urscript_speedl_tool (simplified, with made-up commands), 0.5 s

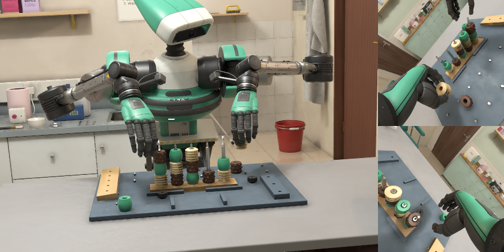R -130 340 1379, -1 100 1, 42 1 -91, 46, tips 15 16 125, 21 77 126, 4 77 126, -12 77 122, -28 79 109. L 132 359 1532, 1 100 1, 25 -2 97, 28, tips 15 -25 124, 22 -68 126, 4 -69 125, -13 -63 122, -28 -65 109. Base. Camera 490, -1 20 98, 100 5 0

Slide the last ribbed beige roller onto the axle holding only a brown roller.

right: speedl(in_tool([-0.133, 0.088, 0.128, 0.00, 0.00, 0.00]), a=5)
right: rq_move(132)
right: set_thumb([0.000, 0.000, 0.000])
right: set_index([0.000, 0.000, 0.000])
right: set_middle([0.000, 0.000, 0.000])
right: set_ring([0.000, 0.000, 0.000])
right: set_little([0.000, 0.000, 0.000])
left: speedl(in_tool([0.110, -0.160, -0.116, 0.00, -0.01, 0.00]), a=5)
left: rq_move(216)
left: set_thumb([-0.001, 0.013, 0.003])
left: set_index([-0.001, -0.006, 0.002])
left: set_middle([0.000, -0.004, 0.002])
left: set_ring([0.000, 0.000, 0.000])
left: set_little([0.000, 0.000, 0.000])
set_base([0.000, 0.000, 0.000])
